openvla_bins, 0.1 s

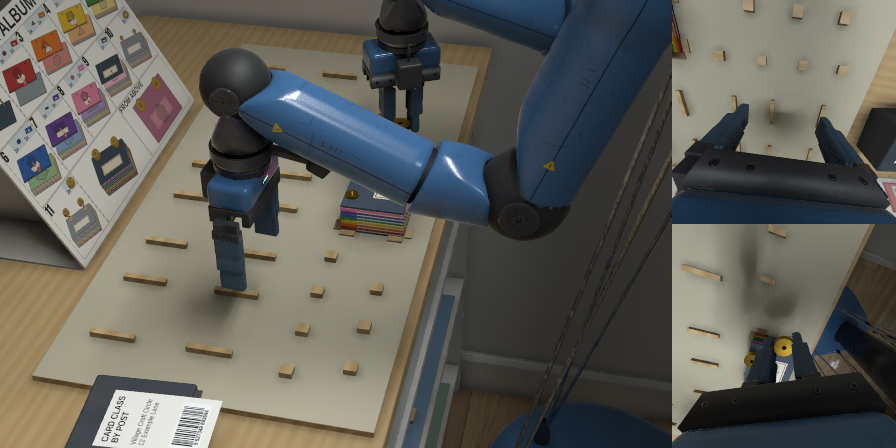R 89 -141 1542, 2 79 62, 97 -16 16, 25. L -99 32 1301, 2 79 61, -31 59 -75, 94. Base. Camera 918, -2 -79 -61

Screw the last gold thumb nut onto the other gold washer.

121 136 118 127 97 105 44 128 128 128 128 128 128 255 128 128 128
